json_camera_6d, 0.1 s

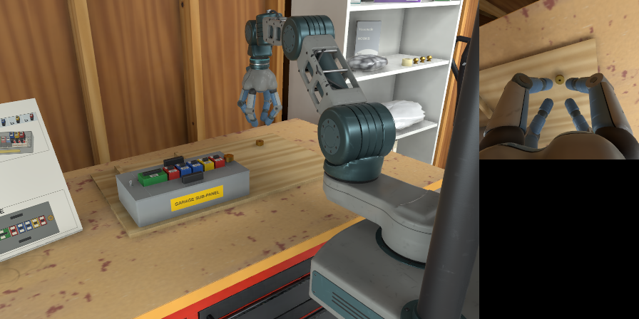R 61 -127 1271, 1 92 39, 88 18 -45, 39, tips 0 -29 157, 30 0 157, 0 29 157, -30 0 157. Base. Camera 476, -1 -92 -39
{"arm": {"position": [0.061, -0.127, 1.271], "rotation": [0.479, -0.349, 0.806, 0.878, 0.175, -0.446], "gripper": 0.039, "thumb": [0.000, -0.029, 0.157], "index": [0.030, 0.000, 0.157], "middle": [0.000, 0.029, 0.157], "ring": [-0.030, 0.000, 0.157]}, "base": [0.000, 0.000, 0.000]}

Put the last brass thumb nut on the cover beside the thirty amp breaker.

{"arm": {"position": [0.061, -0.126, 1.272], "rotation": [0.417, -0.360, 0.835, 0.909, 0.150, -0.389], "gripper": 0.040, "thumb": [0.000, -0.029, 0.157], "index": [0.030, 0.000, 0.157], "middle": [0.000, 0.029, 0.157], "ring": [-0.030, 0.000, 0.157]}, "base": [0.000, 0.000, 0.000]}
